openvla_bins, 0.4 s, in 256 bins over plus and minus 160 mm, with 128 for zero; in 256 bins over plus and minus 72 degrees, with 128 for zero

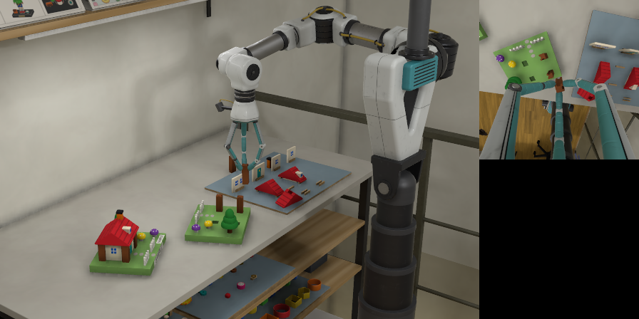R 16 18 2223, 0 93 38, 84 -21 50, 17, tips 0 -15 199, 14 7 199, -12 7 199. Base. Camera 1001, 0 -93 -37

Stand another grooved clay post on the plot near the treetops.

112 181 88 128 124 126 4 128 128 128 128 128 128 128 128 128 128 128 128
